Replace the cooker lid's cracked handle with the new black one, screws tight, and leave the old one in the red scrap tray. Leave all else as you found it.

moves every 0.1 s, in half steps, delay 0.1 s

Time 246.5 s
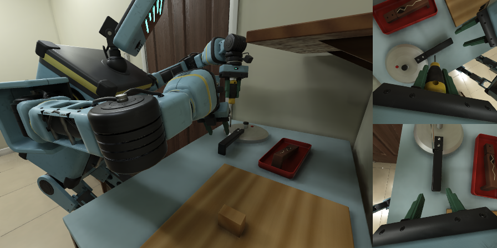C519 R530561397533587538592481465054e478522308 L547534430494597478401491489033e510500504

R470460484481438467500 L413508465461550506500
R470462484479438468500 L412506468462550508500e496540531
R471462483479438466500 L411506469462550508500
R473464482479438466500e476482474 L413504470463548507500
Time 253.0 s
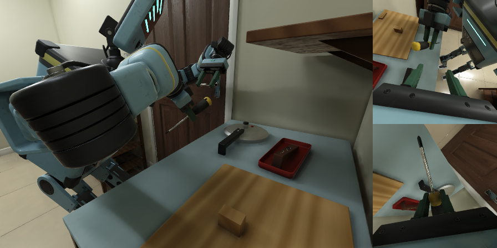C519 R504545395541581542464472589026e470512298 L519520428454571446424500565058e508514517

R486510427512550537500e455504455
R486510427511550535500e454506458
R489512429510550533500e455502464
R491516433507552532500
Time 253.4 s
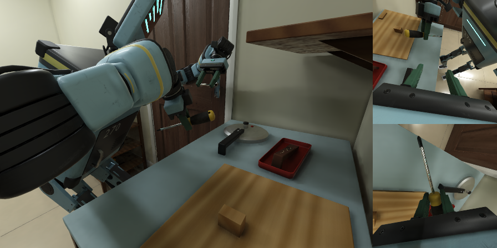C519 R501547379533587536509460591026e460513289 L519520428454571446424500565058e508514517

R492518435505556529500
R493522436502556526500
R492526439502556526500
R494524438502558526500
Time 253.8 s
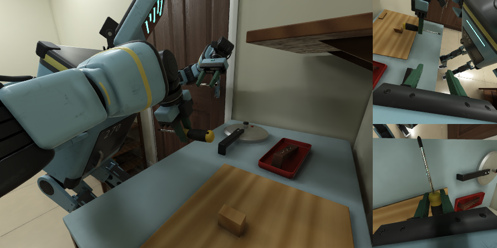C519 R499552365526593527553463576026e452514283 L519520428454571446424500565058e508514517

R492524439502558526500e471504483
R492524439501556524500e469502482
R492524439500556522500e470502484
R491522437499558521500
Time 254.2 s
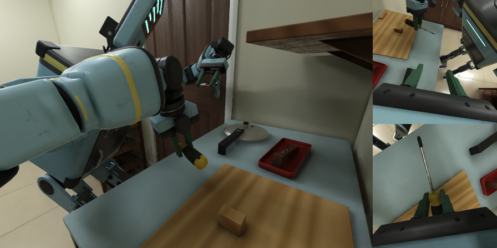C519 R498556353519596519583473549026e445516279 L519520428454571446424500565058e508514517

R494522438496560518500
R494524438495560516500
R494522438494560514500
R491522437491560513500
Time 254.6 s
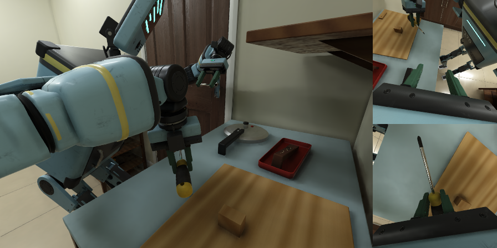C519 R496562338511599509599488502026e440517276 L519520428454571446424500565058e508514517

R491522437491560513500
R492522439491560513500e482498496
R492522444493556513500
R493522450494550510500
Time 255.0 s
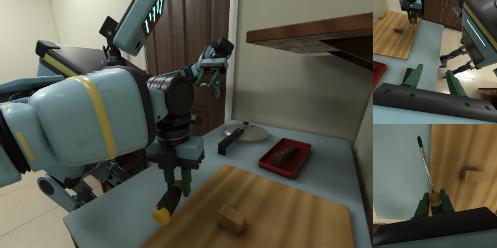C519 R494567324503600500591497458026e435518274 L519520428454571446424500565058e508514517

R495530462495538507500
R497536477496524504500
R497540490497510504500
R500540496
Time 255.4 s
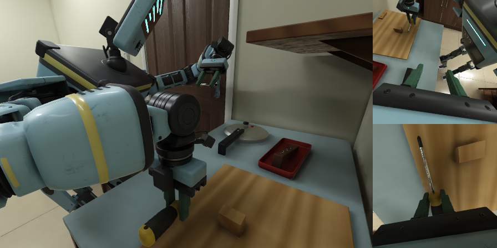C519 R493574317497600496577500437026e433521273 L519520428454571446424500565058e508514517

R500536500500500500500
R500530500
R500516500
R500504500
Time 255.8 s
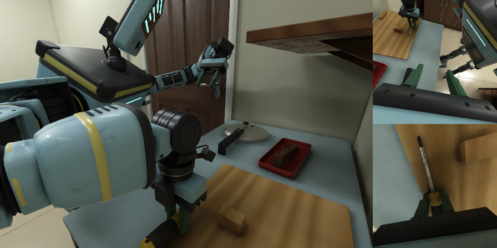C519 R493582317497600496577500437026e433524273 L519520428454571446424500565058e508514517

hold
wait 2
R501504502
R501508502
R500510500
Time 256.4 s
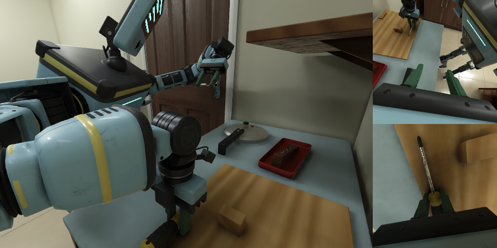C519 R493582317497600496577500437026e433524273 L519520428454571446424500565058e508514517

R500508500
R502508499
R500500500
hold
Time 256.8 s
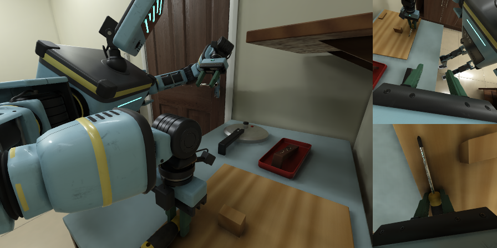C519 R493583317497600496577500437026e433524273 L519520428454571446424500565058e508514517

hold
hold
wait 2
R500500500500500500534
hold
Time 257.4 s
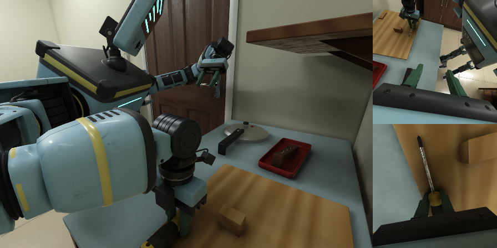C519 R493583317497600496577500437026e433524273 L519520428454571446424500565058e508514517

hold
hold
hold
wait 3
R502496499
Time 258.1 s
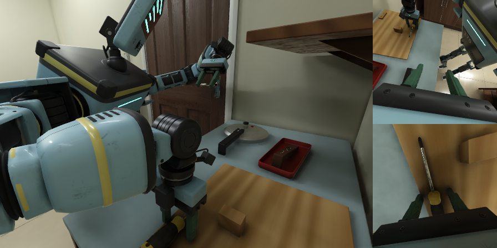C519 R493583317497600496577500437060e433524273 L519520428454571446424500565058e508514517

R502480499
R500458500
R496436504
R489422510
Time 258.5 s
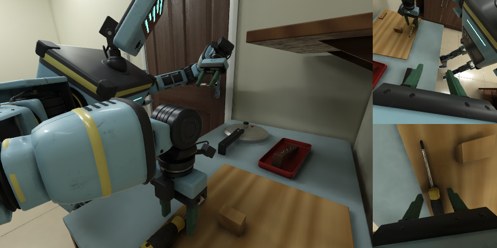C519 R493577317497600496577500437060e433523273 L519520428454571446424500565058e508514517

R475416521
R462420532
R459432534e494470501
R463446530e496474502
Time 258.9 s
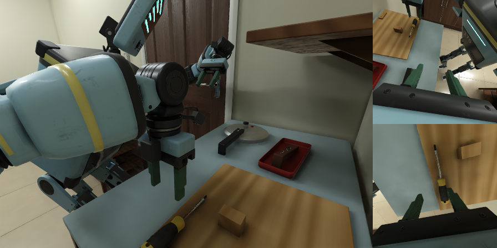C519 R487559322498600496577500437060e432518273 L519520428454571446424500565058e508514517

R473462522e499480503
R483478515
R492490506
hold
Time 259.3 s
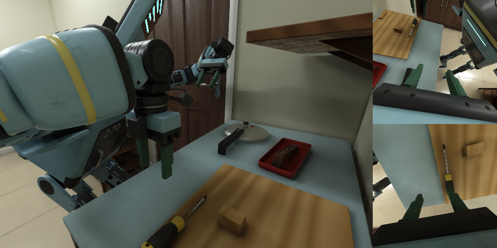C519 R482552327497600496577500437060e432513274 L519520428454571446424500565058e508514517

hold
hold
hold
hold
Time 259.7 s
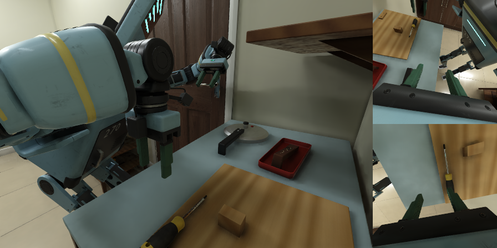C519 R482552327497600496577500437060e432513274 L519520428454571446424500565058e508514517

hold
hold
hold
hold
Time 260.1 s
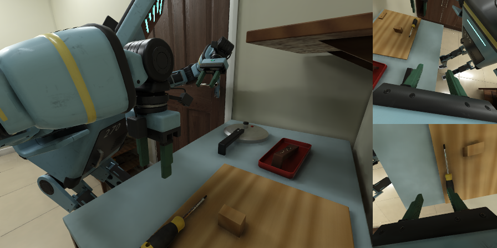C519 R482552327497600496577500437060e432513274 L519520428454571446424500565058e508514517

done
